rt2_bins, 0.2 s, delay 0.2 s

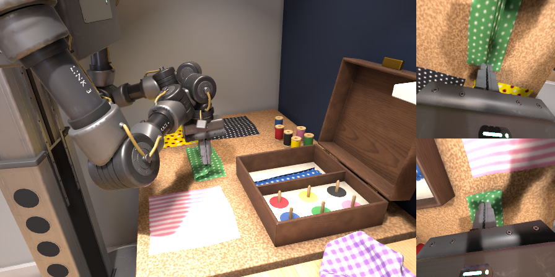R 353 -12 57, 3 -6 -100, -98 -21 -2, 2. L 331 151 58, 5 -13 -99, -99 -14 -3, 2. Camera 346 -706 461, 2 90 -44, 100 -5 -6

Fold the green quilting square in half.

0 135 129 118 127 136 128 243 135 129 118 128 134 128 242
